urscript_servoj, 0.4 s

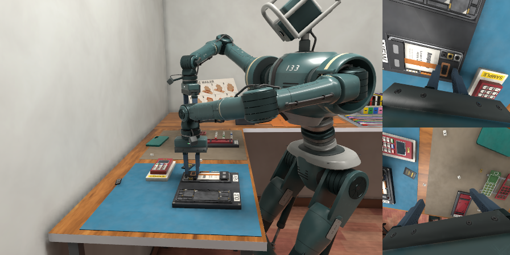R joints -19 121 20 122 -66 73 -141, 361 -324 198, 1 0 -100, 0 -100 0, 110. L joints 85 7 -100 80 -93 79 -42, 459 -28 38, 0 1 -100, 90 -43 0, 27. Torso joints 375. Base. Camera 756 898 429, -30 -93 -23, -95 32 -4
servoj([-0.3328, 2.1130, 0.3440, 2.1223, -1.1448, 1.2740, -2.4674]) # right
rq_move(0) # right
servoj([1.4852, 0.1240, -1.7393, 1.4026, -1.6259, 1.3863, -0.7254]) # left
rq_move(193) # left
set_torso([0.375])
set_base([0.000, 0.000, 0.0000])

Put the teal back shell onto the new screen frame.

servoj([-0.3320, 2.1139, 0.3450, 2.1217, -1.1436, 1.2749, -2.4674]) # right
servoj([1.5259, 0.1686, -1.7142, 1.4649, -1.5980, 1.4220, -0.7148]) # left
rq_move(88) # left
set_base([0.000, 0.000, 0.0002])
